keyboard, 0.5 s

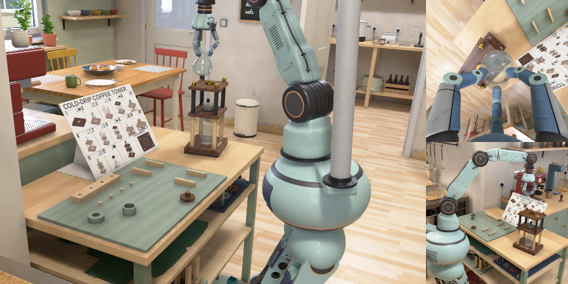R -30 230 1711, 0 100 0, -100 0 8, 36, tips 0 -26 145, 23 13 146, -22 13 146. Base. Camera 657, 1 33 94, 100 -4 0

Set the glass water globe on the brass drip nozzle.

> d27 f4 w58 e7 x15 middle 0 0 1
